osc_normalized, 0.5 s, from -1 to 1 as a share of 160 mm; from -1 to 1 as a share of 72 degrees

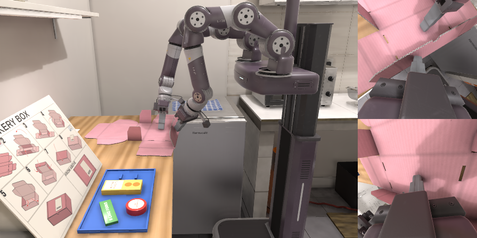R 501 -19 916, 12 44 -89, 0 -89 -45, 0. L 421 81 949, 43 -46 -78, -72 -69 0, 0. Base. Camera 430 1230 1378, -1 -95 -32, -100 2 -1

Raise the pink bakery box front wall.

[0.000, -0.003, -0.002, 0.000, 0.000, 0.000, 1.00, 0.141, -0.011, -0.054, 0.067, 0.069, 0.040, 1.00, 0.000, 0.000, 0.000]
